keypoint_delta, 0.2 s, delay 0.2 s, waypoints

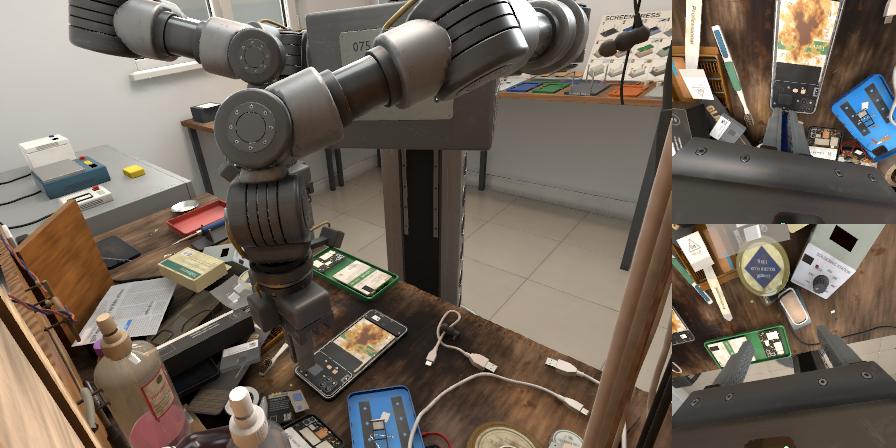R -120 333 636, 0 100 0, -69 0 73, 88. L -87 381 374, 0 100 1, 60 0 -80, 8. Base. Camera 425, -5 47 88, 99 11 0

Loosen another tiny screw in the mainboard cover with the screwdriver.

R500500500502499501500499499 L500500501477500501523500495 B500500500
